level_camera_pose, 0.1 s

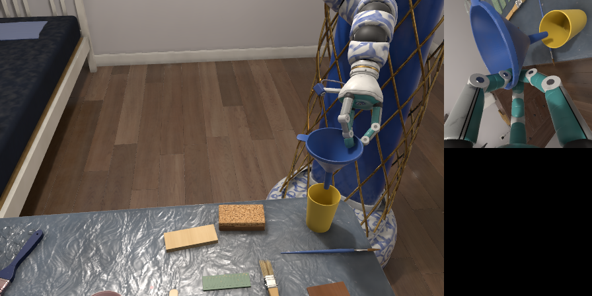R 276 500 676, -22 65 -73, 75 59 30, 0, tips 0 -10 146, 5 4 146, -6 4 146. Camera 732, 0 60 80, 100 0 0
R569625419478565427575559530000t500500500i500500500m500500500

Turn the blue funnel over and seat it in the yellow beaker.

R569631420476563426574561529007t500514492i481488486m518490487
